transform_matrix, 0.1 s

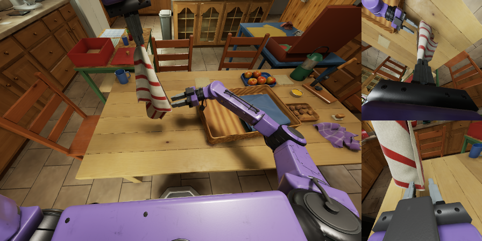R 555 5 226, 0 95 -31, 100 0 1, 36. L 512 92 536, 25 0 -97, -41 91 -11, 2. Base. Camera 122 -4 684, 57 -4 -82, -6 -100 0
right matrix: -0.006 1.000 0.000 0.555 0.307 0.002 0.952 0.005 0.952 0.006 -0.307 0.226; gripper: 0.036
left matrix: -0.876 -0.411 0.254 0.512 -0.425 0.905 0.000 0.092 -0.230 -0.108 -0.967 0.536; gripper: 0.002
base: 0.000 0.000 0.000

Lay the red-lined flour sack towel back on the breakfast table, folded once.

right matrix: -0.006 1.000 0.002 0.556 0.307 0.000 0.952 0.020 0.952 0.007 -0.307 0.221
left matrix: -0.875 -0.412 0.255 0.511 -0.426 0.905 0.000 0.091 -0.230 -0.109 -0.967 0.536; gripper: 0.001
